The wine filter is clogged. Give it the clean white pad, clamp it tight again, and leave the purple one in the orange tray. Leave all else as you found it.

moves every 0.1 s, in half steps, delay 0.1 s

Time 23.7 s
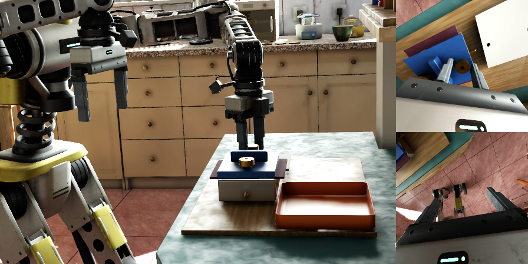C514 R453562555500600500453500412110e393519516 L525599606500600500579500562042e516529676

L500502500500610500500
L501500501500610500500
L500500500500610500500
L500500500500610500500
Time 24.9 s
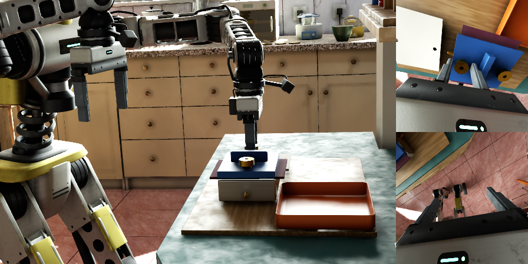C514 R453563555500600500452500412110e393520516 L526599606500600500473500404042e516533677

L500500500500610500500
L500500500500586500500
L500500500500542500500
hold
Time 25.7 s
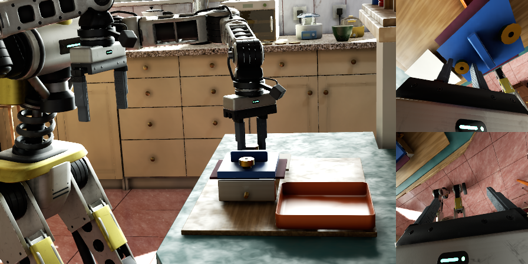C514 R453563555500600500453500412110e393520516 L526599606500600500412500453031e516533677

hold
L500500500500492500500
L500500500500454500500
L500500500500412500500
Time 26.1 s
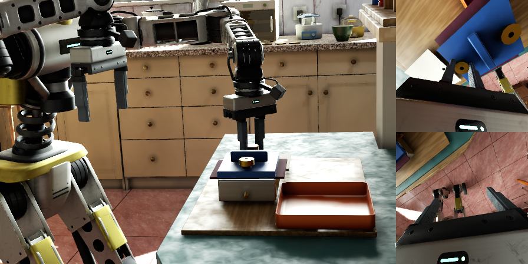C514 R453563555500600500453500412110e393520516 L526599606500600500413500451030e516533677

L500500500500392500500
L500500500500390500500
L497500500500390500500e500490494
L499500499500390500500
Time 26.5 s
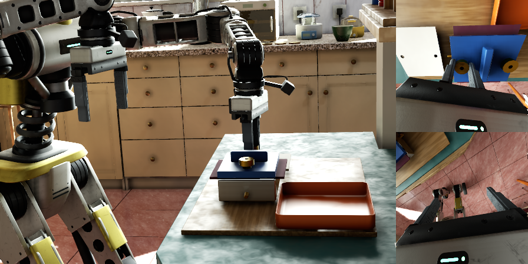C514 R453563555500600500453500412110e393520516 L526599606500600500468500405030e516533677

L499500499500390500500
L499500499500388500500
L499500499500388500500
L499500499500390500500
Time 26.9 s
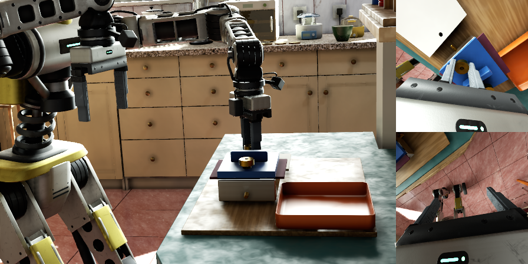C514 R453563555500600500453500412110e393519516 L526599607500600500549500413030e516531677

L499500499500390500500
L500500497500390500500e499488496
L500500497500390500500
L500500500500388500500
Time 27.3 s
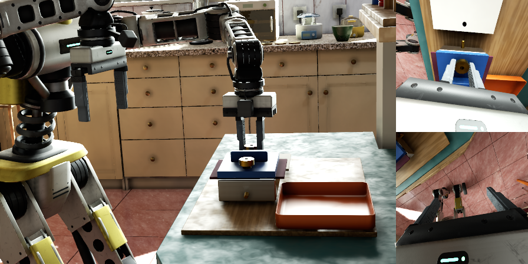C514 R453563555500600500453500412110e393519516 L525599607500600500597500477029e516530676

L500500500500388500500
L500500500500390500500
L500500500500390500500
L499500499500388500500
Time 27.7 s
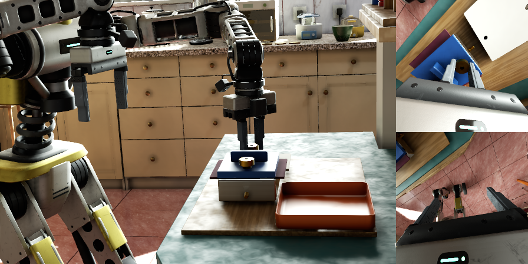C514 R453563555500600500452500412110e393519516 L526599607500600500582500557029e516529676

L499500499500388500500
L499500499500390500500e499488496
L499500499500390500500
L499500499500390500500
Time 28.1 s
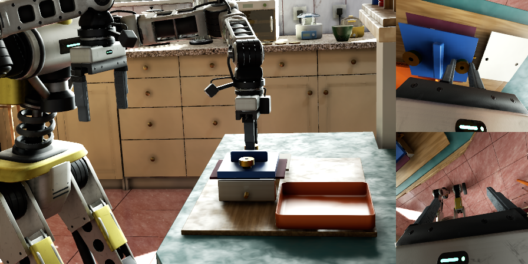C514 R453562555500600500453500412110e393519516 L526599607500600500513500599029e516528676

L499500499500390500500
L499500499500390500500
L499500499500388500500
L499500499500396500513
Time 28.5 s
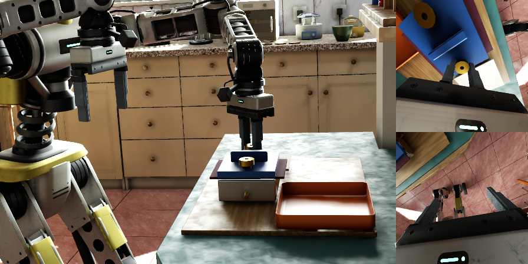C514 R453563555500600500453500412110e393519516 L526599607500600500435500576029e515526676

L499500499500436500500
hold
L503500500500496500500
L503500500500508500500
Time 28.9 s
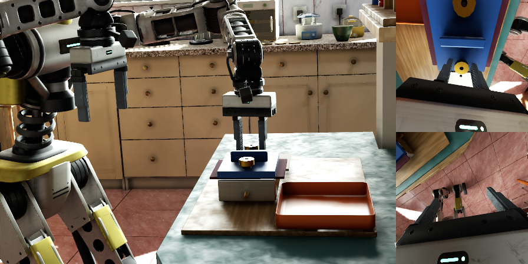C514 R453563555500600500453500412110e393519516 L525599606500600500407500536042e515526676

L500500500500546500500
L500500500500588500500
L500500500500608500500e500502500
L500500500500610500500
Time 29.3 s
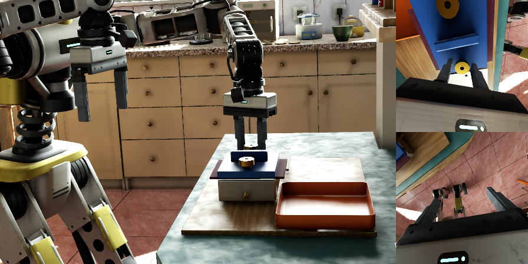C514 R453563555500600500453500412110e393519516 L525599606500600500424500565042e515527676

L500500500500610500500
L500500500500610500500
L500500500500610500500
L500500500500610500500
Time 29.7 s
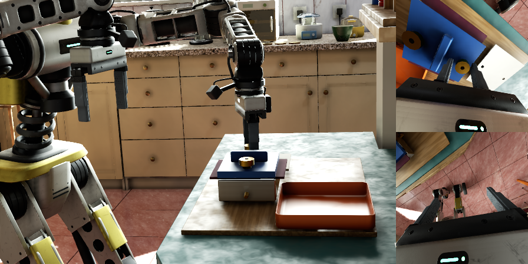C514 R453563555500600500453500412110e393520516 L525599606500600500497500600042e515528676

L501500501500612500500
L500500500500612500500
L500500500500610500500e500502503
L500502500500610500500
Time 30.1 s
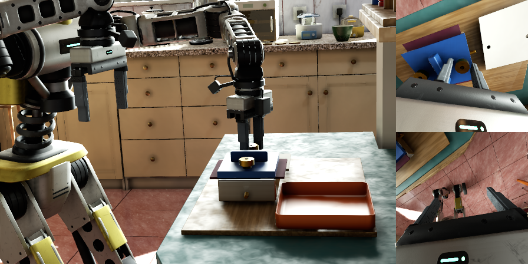C514 R453563555500600500453500412110e393520516 L526599606500600500572500569042e516530676

L500500500500610500500
L500500500500610500500
L500500500500610500500
L500500500500610500500e500502503
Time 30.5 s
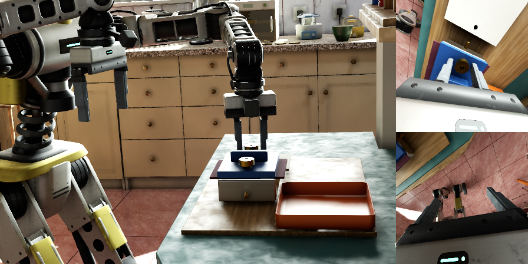C514 R453563555500600500453500412110e393519516 L526599606500600500600500493042e516531676

L500500500499612501500
L500500500500612500500
L500500500500610500500
L500500500500610500500
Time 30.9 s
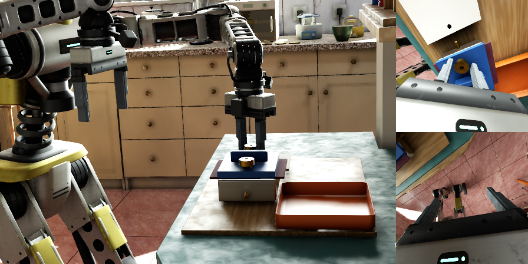C514 R453563555500600500453500412110e393520516 L526599606500600500562500421042e516531677

L500500500500610500500e500500500
L500500500500610500500
L500500500500610500500
L500500500500610500500
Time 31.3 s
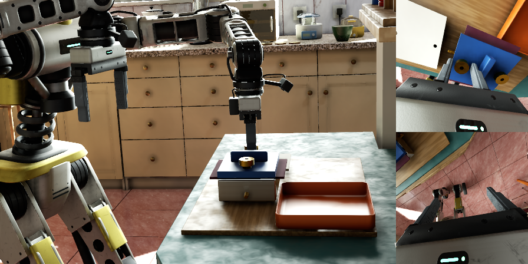C514 R453563555500600500453500412110e393520516 L525599606500600500483500401042e516532677

L500500500500612500500
L500500500500604500500
L500500500501564499500
L500500500501522499500
